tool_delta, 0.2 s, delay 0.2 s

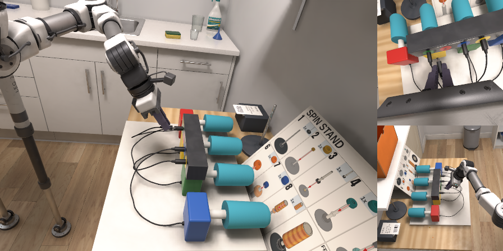R -18 396 567, 52 85 4, 7 1 -100, 11. Camera 553, 7 57 82, 99 -13 0

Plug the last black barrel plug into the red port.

R500523524500500500489
